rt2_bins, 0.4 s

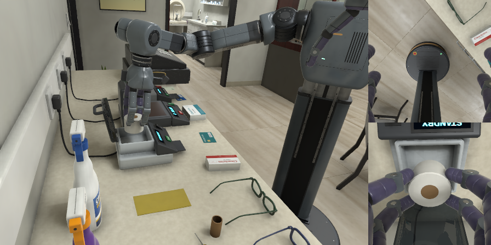R 647 -577 149, 10 -10 -99, 70 71 0, 42, tips 22 -30 176, 22 31 176, -22 32 176, -22 -33 176. L 579 -12 405, 0 0 -100, 0 -100 0, 151, tips 22 88 176, 22 -88 176, -22 -88 176, -22 88 176. Camera 1273 -100 521, -81 -38 -44, -45 89 6

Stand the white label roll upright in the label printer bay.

0 128 128 121 128 128 128 209 128 128 128 128 128 128 128 128 128 128 128 128 128 128 128 128 128 128 0 128 128 128 128 128 128 128 128 128 128 128 128
